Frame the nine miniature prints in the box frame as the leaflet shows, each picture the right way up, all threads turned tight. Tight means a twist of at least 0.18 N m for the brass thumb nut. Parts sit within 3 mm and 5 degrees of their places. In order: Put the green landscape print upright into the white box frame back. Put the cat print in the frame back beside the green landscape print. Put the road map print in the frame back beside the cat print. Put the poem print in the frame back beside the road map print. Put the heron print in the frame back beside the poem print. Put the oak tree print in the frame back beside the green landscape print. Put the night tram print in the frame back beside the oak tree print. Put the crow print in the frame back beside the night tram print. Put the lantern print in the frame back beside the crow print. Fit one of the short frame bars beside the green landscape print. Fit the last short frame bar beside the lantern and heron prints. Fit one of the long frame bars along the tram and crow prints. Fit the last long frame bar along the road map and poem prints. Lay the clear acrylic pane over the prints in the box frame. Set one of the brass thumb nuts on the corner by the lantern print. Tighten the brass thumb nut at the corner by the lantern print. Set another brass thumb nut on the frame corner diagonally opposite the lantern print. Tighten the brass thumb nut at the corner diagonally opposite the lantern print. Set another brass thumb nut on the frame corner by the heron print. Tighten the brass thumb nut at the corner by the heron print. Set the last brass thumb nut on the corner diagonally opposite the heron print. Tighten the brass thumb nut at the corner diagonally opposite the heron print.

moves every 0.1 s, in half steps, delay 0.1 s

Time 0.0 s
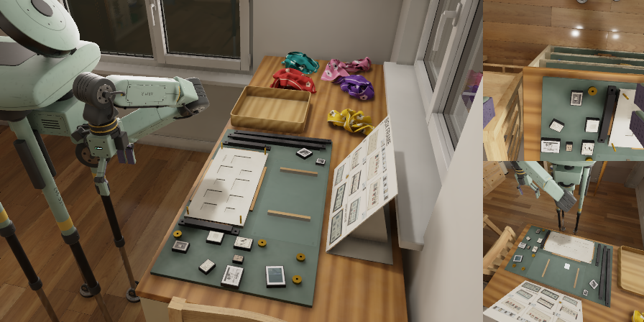C536 R423654447500600500516500599120e463633517

hold
B502503499
B506510495
B512519491
B517528487
B521534484
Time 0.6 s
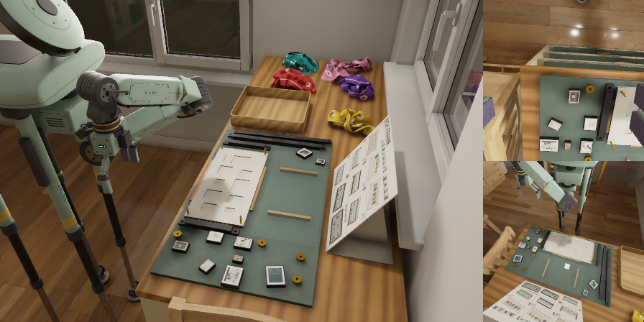C536 R425654449500600500518500598120e466633518

B523536483
B522534484
B519530486
B513523489
B508514493
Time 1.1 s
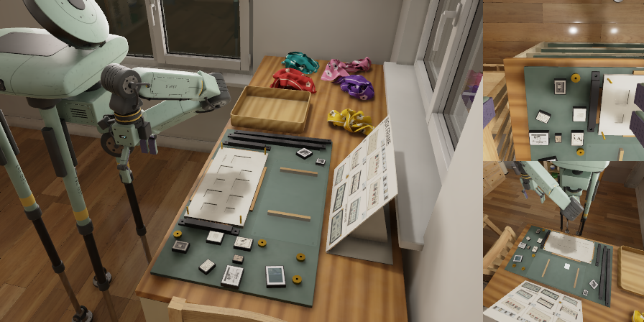C536 R435654459500600500523500597120e479633526

hold
hold
hold
hold
hold
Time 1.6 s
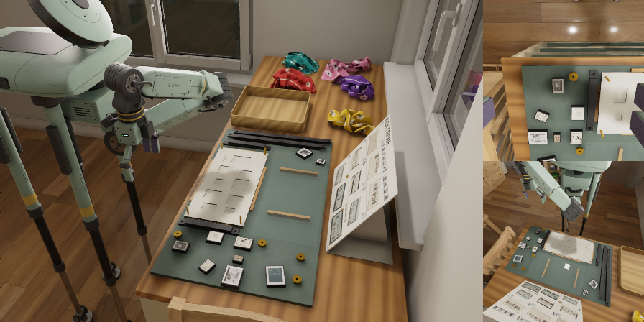C536 R436654460500600500524500597120e482633527

hold
hold
R517510493500498500500
R535520486500496500493
R561534475500496500500e507514517
R581546466500494500489e506510526
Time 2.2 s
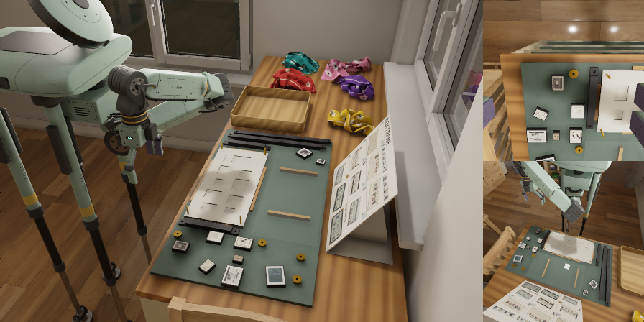C536 R439656459500600500523500597119e483635527

R596554460500492500500e509520518
R605560457500490500493
R608562453499490498500e513530501
R608562453497490499492e505510502
R611560454497490499500e505512496
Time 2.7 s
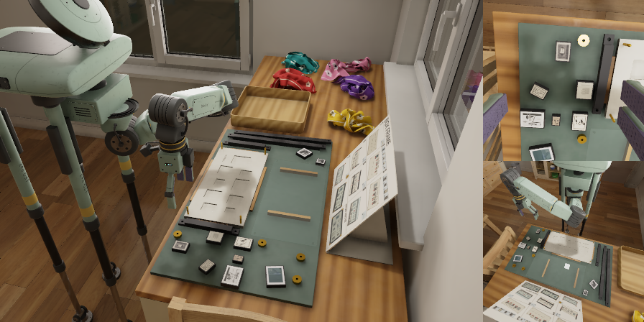C536 R463670449499600501516499599102e486641530

R611562454499490498492
R610564452498492496500
R606562454498492496492
R608560453497490497500
R608560453497490499492
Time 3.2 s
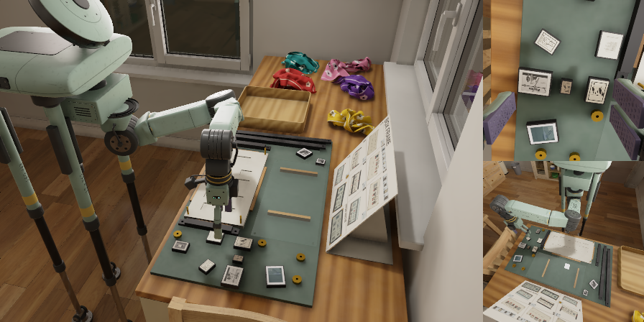C536 R492686437499600501508499600088e488647524

R608562453499490498500
R606562454498492496494
R595560458498492496500
R579558465498494496500
R549550478498496496500
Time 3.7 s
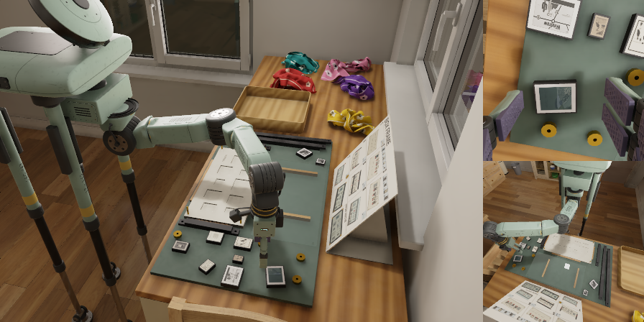C536 R519702426499600501500499600077e487656509

R520538490
R503520497
R501512497
hold
hold
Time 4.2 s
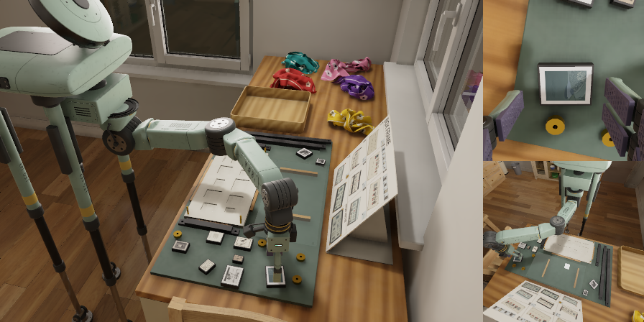C536 R525710424500600500498500600077e487661505

R500500500
hold
hold
R499512503
R500526504
R502536504501498502500
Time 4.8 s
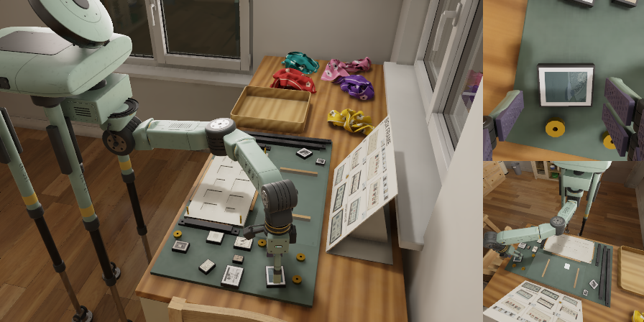C536 R525712424500600500498500600077e487661505

R501536502
R501532502
R501526502
R500516500
R500506500
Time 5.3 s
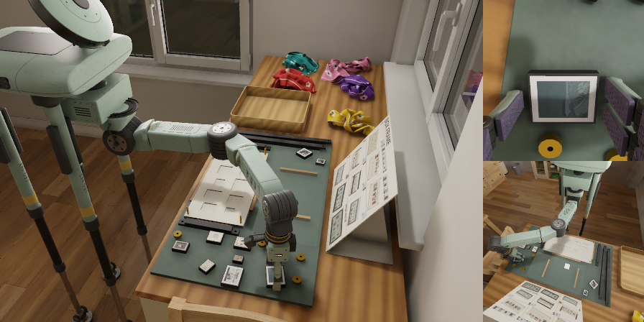C536 R525720424500600500497500600077e488665506

hold
R500500500500500500483
hold
hold
hold
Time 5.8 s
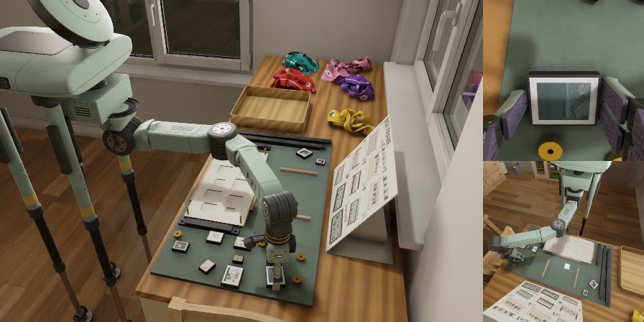C536 R525720424500600500497500600066e488666506

hold
hold
R500500500500500500492
hold
hold
hold
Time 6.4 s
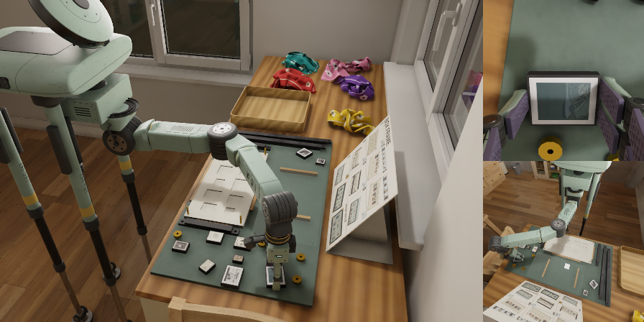C536 R525720424500600500497500600065e488666506

hold
R500480500500500500490
R501456502
R499426513499496498500
R494414533500492500500
R487434573500480500500
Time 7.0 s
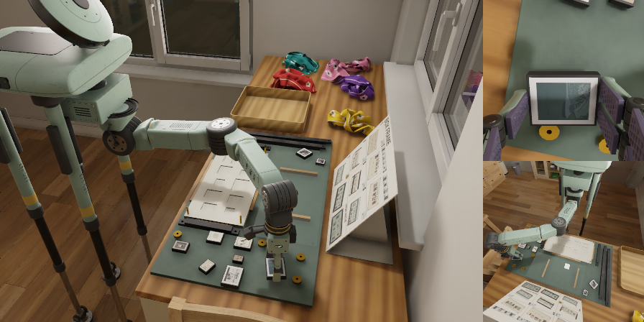C536 R525710426501600500496500600065e488662507

R480470610501470502500
R476496631499464503500
R475500634499462503500
R474500636501462502500
R476500635502462504500
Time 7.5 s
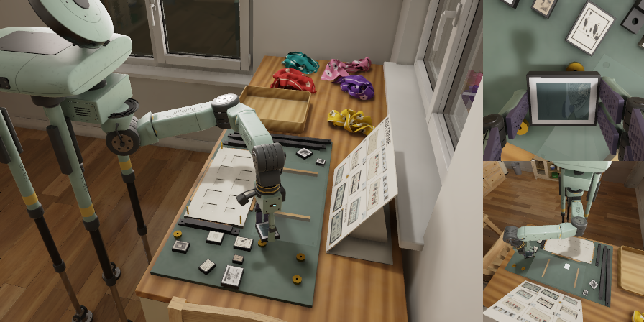C536 R519704455501600499468502595065e490656537

R477502633502464504500
R474502632502464504500
R474500632501462502500
R475500634501462502500
R477500633501462502500
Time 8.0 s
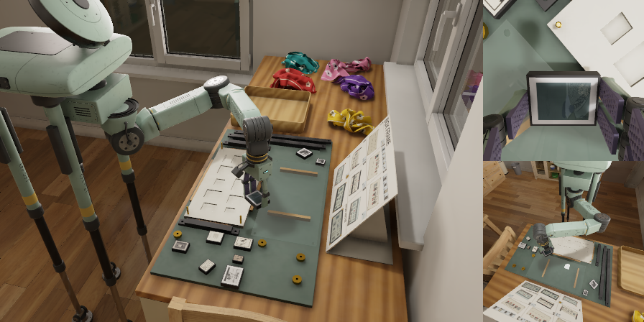C536 R513704489501600499439501579065e481655570

R477502633502462504500
R476500635501462502500e420510600
R474500632501464502500
R475500634501462502500
R474502636501462502500
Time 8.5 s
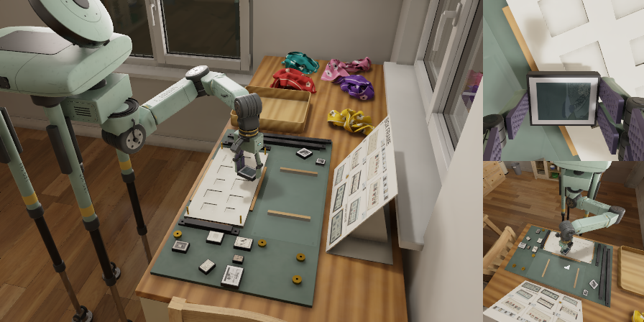C536 R506704523501600499417501555065e461657597

R476502631503464501500
R477502628503464501500e397492555
R480514608501470502500e406476539
R484526587500476500500
R491532551500486500500
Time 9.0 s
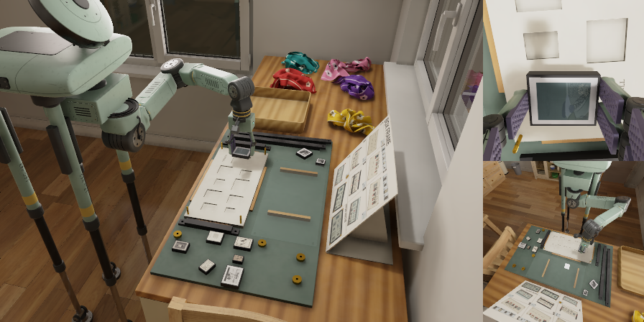C536 R500706555500600500404500528065e435656613

R497530519
R501522502
R502514499
hold
hold
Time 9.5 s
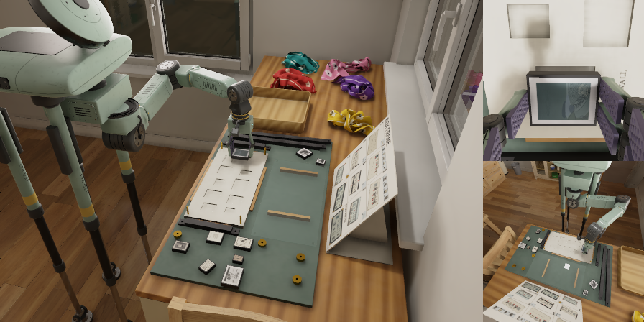C536 R500712559500600500403500524065e430659616

hold
R498514501
R497526503
R497528503500498500500
R499520503
R498518501
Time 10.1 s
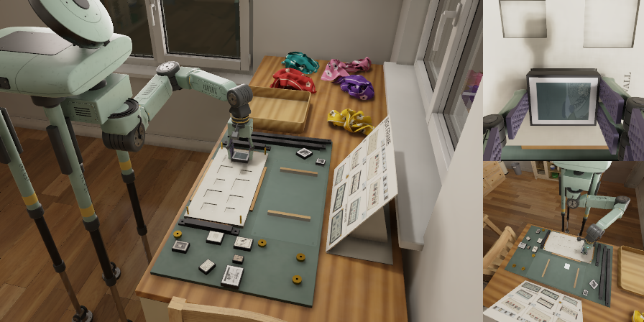C536 R499715559500600499403500523065e429661616

R500516500
hold
hold
R500504500500500500510
R500504500500500500508
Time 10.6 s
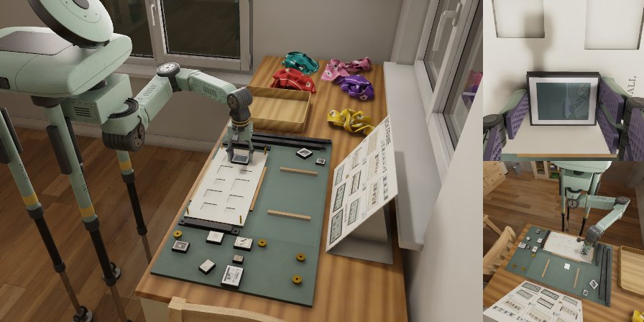C536 R499718559500600500403500523065e429662617

hold
hold
R500496500
R500478500
R501458497
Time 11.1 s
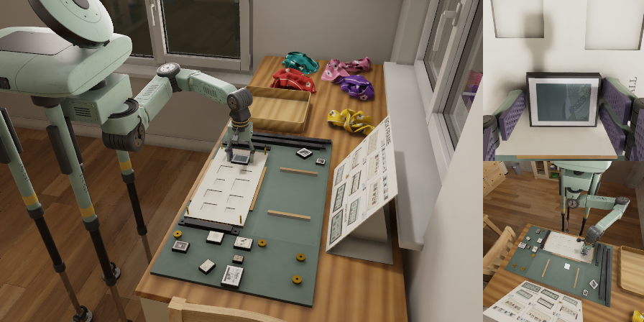C536 R499719559500600500403500523073e429662617

R497438477502502499500
R491430452500506500495
R485452415500510500500
R478480384500512500492
R476498367501514502500
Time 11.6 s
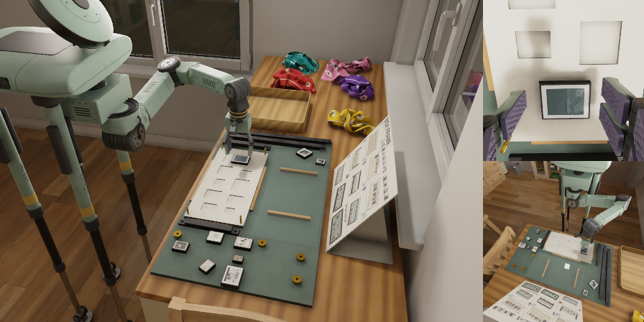C536 R498705550500600500404500526069e434654613

R477502367500514500496
R476500367498514501500
R476502367498512501496
R476502369498512501500
R476502367498514501496
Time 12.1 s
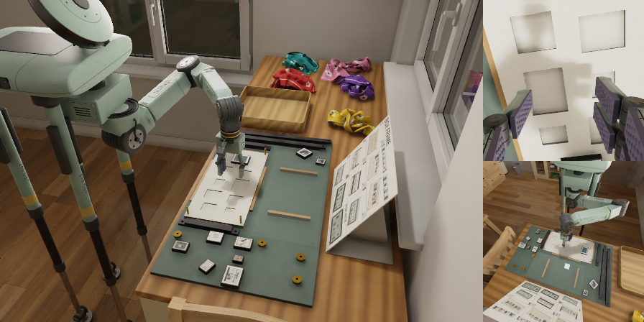C536 R492705516500600501407500538058e456648599

R476500367498514501500
R477500365497514499496
R478500368497514499500e569498385
R477498367497514499496e570522376
R476500367498514501500e560522372
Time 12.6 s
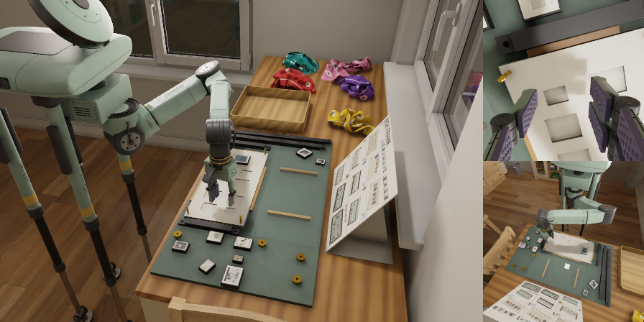C536 R486705482500600501413500549051e477644571

R476502369500512500496e542508372
R476500367499512498500
R477500371497514499497
R480504378497514499500
R483512397497510499500
